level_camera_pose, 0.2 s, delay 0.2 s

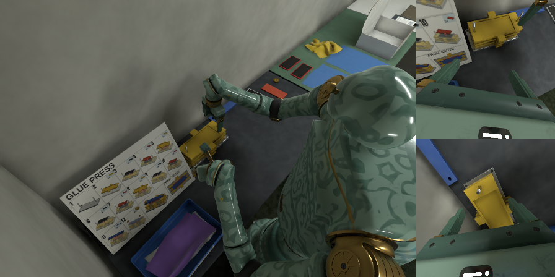R 20 859 743, -1 100 1, 53 1 -85, 97. L 4 810 481, -15 78 60, 97 -1 26, 110. Base. Camera 992, 0 80 60, 100 0 0
R505715436499600501553501415097 L501703370485578560597499526110 B500500500

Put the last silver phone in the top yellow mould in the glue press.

R517715448499600500533500406097
